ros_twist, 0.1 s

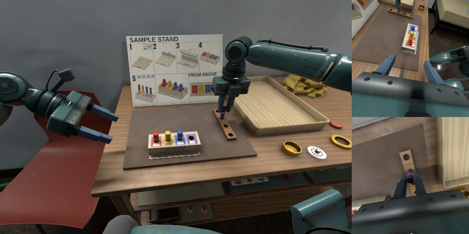R 481 -336 74, 0 0 -100, -21 -98 1, 21. L 444 53 125, -17 -78 -60, -98 20 2, 75. Base. Head -18 40. Camera 110 -26 409, 73 -24 -64, -31 -95 0

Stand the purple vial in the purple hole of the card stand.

right_twist: {linear: {x: 0.000, y: -0.001, z: -0.005}, angular: {x: 0.00, y: 0.00, z: 0.00}}
right_gripper: {position: 0.010}
left_twist: {linear: {x: 0.000, y: 0.000, z: 0.000}, angular: {x: 0.00, y: 0.00, z: 0.00}}
left_gripper: {position: 0.075}
cmd_vel: {linear: {x: 0.000, y: 0.000}, angular: {z: 0.00}}
head: {pan: 0.00, tilt: 0.00}
